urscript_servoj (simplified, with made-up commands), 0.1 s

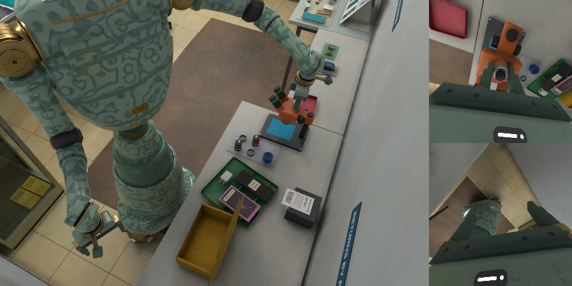R joints 6 -2 13 98 133 126 122, 365 -302 132, 0 0 -100, 0 -100 0, 110. L joints 14 65 -22 77 94 -90 57, 369 559 197, 0 -1 -100, 56 -83 1, 30. Torso joints 442. Base. Camera 813 -228 1093, -45 37 -81, 62 79 1
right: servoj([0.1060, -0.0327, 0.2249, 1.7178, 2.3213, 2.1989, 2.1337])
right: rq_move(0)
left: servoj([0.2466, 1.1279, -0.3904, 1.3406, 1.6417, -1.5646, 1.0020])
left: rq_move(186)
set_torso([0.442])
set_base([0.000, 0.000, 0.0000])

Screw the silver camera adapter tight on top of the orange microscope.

right: servoj([0.1051, -0.0331, 0.2257, 1.7184, 2.3222, 2.1981, 2.1336])
left: servoj([0.2430, 1.1261, -0.3853, 1.3470, 1.6334, -1.5730, 0.5066])
left: rq_move(253)
set_base([0.000, 0.000, 0.0001])
